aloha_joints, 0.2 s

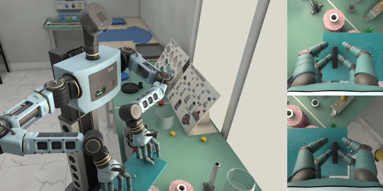R joints 86 88 -94 129 -117 63 -42, 466 -332 163, 50 0 -87, -1 -100 0, 32, tips 18 -24 131, 19 24 131, -19 12 131, -19 -13 131. L joints 78 -6 -86 85 -132 94 -1, 469 -130 163, 50 0 -87, 0 -100 0, 32, tips 19 24 131, 19 -24 132, -19 -12 131, -19 12 131. Torso joints 724. Base. Camera 775 -706 885, -44 72 -54, 84 54 3
[1.367, -0.113, -1.506, 1.491, -2.305, 1.637, -0.021, 0.29, 0.019, 0.024, 0.131, 0.019, -0.024, 0.132, -0.019, -0.012, 0.131, -0.019, 0.012, 0.131, 1.508, 1.535, -1.636, 2.256, -2.038, 1.098, -0.729, 0.28, 0.018, -0.024, 0.131, 0.019, 0.024, 0.131, -0.019, 0.012, 0.131, -0.019, -0.013, 0.131, 0.724, 0.000, 0.000, 0.000]

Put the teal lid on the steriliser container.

[1.369, -0.114, -1.505, 1.497, -2.304, 1.643, -0.018, 0.29, 0.019, 0.024, 0.131, 0.019, -0.024, 0.132, -0.019, 0.012, 0.118, -0.019, -0.012, 0.118, 1.508, 1.544, -1.636, 2.265, -2.039, 1.099, -0.728, 0.29, 0.018, -0.024, 0.131, 0.019, 0.024, 0.131, -0.019, -0.013, 0.118, -0.019, 0.012, 0.118, 0.724, -0.009, -0.008, 0.039]
